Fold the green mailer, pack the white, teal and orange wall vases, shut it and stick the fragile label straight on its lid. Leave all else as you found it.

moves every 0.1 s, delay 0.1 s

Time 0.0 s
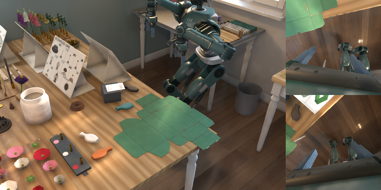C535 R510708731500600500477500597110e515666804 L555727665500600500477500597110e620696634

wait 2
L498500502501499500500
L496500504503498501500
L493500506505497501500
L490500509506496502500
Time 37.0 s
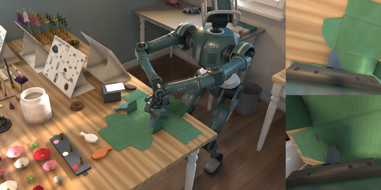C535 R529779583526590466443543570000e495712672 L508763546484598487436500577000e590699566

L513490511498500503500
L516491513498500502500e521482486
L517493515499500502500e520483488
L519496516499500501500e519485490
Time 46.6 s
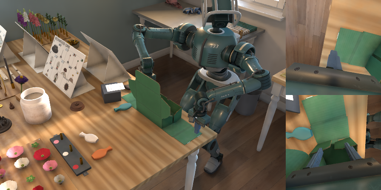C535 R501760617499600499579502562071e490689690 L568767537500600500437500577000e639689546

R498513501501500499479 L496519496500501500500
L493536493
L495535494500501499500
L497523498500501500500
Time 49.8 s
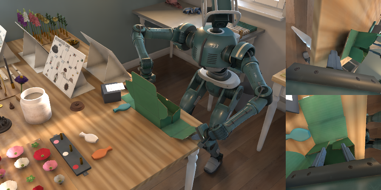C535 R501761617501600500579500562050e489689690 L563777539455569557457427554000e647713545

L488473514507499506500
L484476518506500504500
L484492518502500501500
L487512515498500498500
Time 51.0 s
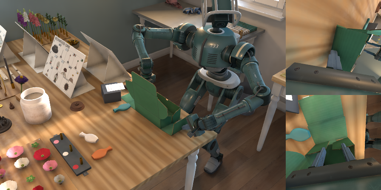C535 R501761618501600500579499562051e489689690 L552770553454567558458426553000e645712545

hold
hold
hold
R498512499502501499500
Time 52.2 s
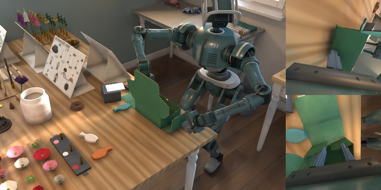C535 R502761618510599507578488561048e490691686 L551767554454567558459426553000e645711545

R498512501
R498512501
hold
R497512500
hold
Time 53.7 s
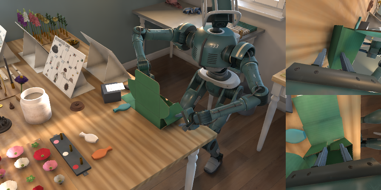C535 R502761618510599507578487561040e490691686 L544764560451562562462421548050e642712545

L488486513498500499500
L486485516498500498500
L483490520495500495500e484484500
L481497522491500492500e477479501
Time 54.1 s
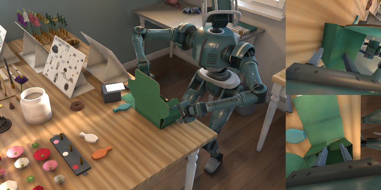C535 R502761618510599507578487561040e490691686 L539758567453565560460424551064e639709545

L483503518488500490500e472477502
L488508513486500489500
L492513507485500488500
L495516503486500488500
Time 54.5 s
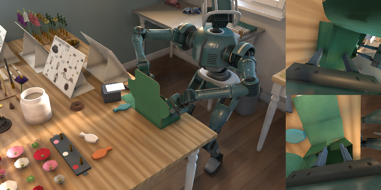C535 R502761618510599507578487561040e490691686 L533760574466583543448445565064e625698547

L496519500485499489500
L496521499485499490500
L497522498485499490500
L499520495485499490500e475487512
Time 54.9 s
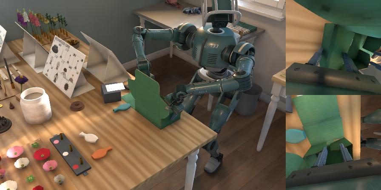C535 R502761618511599507578487561041e490691686 L532766574477594526442465574064e617694550

L502517490486500491500
L504514487486500491500
L504512487486499492500
L503509489488500493500
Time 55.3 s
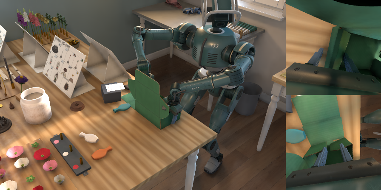C535 R502761618511599508578487561041e490691686 L533773570491600502438492578064e606689555

L502506492493500496500
L500503496497500498500
L499501499
hold
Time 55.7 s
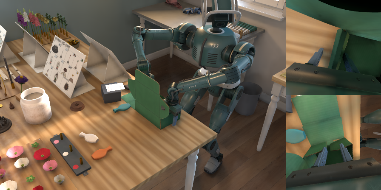C535 R502761618511599508578487561041e490691686 L534774568495600496438500578064e604688557

L499501499500500500460
L498501501499500501460
L497501502498500502460
L497501503498500502460
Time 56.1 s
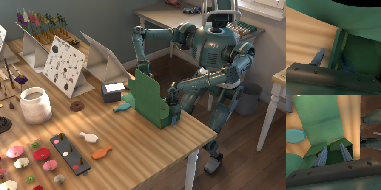C535 R502761618511599508578487561041e490691686 L534774569493600495438500578050e604688557

L497501502498500503460
L498501501497500504463
L500501499496500505500
L500501501496500505500
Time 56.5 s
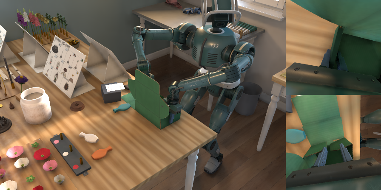C535 R502761618511599508578487561041e490691686 L533774569488599490438500578016e604686557

L499501503496500505500
L498501504496500506500e504499498
L499500504495500507500e506500497
L499500503494501508500
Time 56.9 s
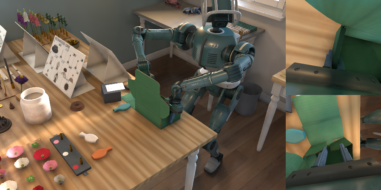C535 R502761618511599508578487562041e490691686 L534774568481597484437501578009e606685556

L498500503495501508500
hold
L499501504498501504500
hold
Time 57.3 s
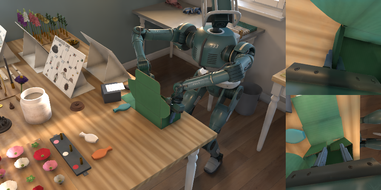C535 R502761618511599508578486562041e490691686 L534774568476595480437501578009e608684555

hold
L499506503499501502507
L499512504
L499517504
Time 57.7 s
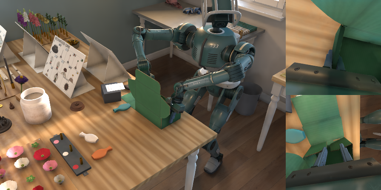C535 R502761618511599508578487562041e490691686 L534774568474594478437501578009e608684555

L500521504
L499522504
L499524503
L499524503e498516498
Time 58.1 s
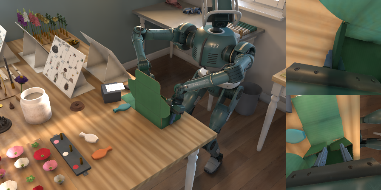C535 R502761618510599508578487561041e490691686 L534776568474594478437501577009e607686555

hold
L499522503500501500507
hold
hold
L498522503500501501500
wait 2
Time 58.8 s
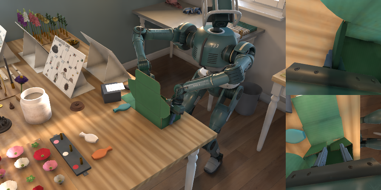C535 R502761618510599507578487561041e490691686 L534777568474594479437500578009e608688555

L498525503
L498527503
hold
L498527503
L498526502
hold
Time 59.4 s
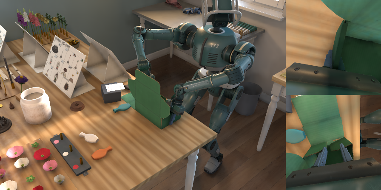C535 R502761618510599507578487561041e490691686 L534777568475594479437501578010e607688555

hold
hold
hold
R497504500 L498520502500501501490
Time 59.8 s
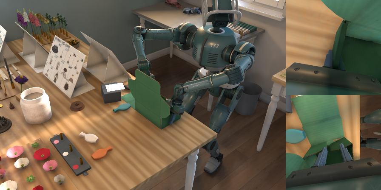C535 R502761618510599507578487561041e490691686 L534777568475594479437501578010e607688555

R497496500 L498515502
R498489499 L498509502
R499484499499499501500 L498504502
R500488502499492501500 L502503499
